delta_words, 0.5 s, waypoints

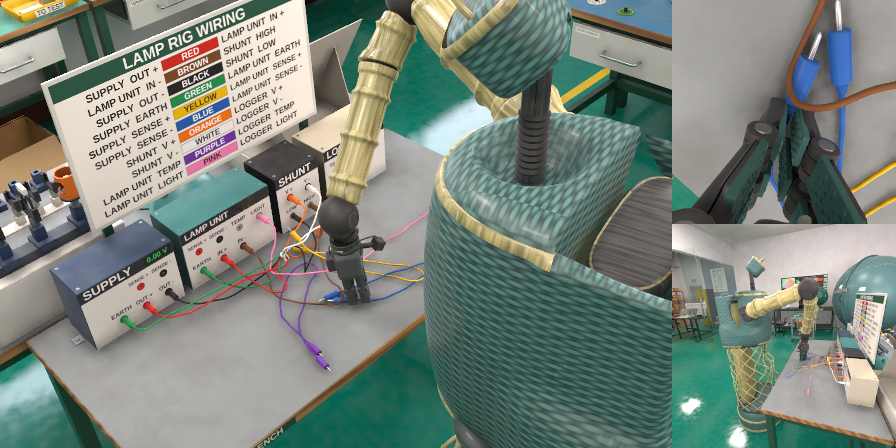R -51 1261 1332, 12 99 0, 0 0 100, 6. Base. Camera 2064, -5 62 78, 100 8 0

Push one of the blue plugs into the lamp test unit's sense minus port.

R right 43 up 2 near 7 tipaway 0 close 6 B500500500
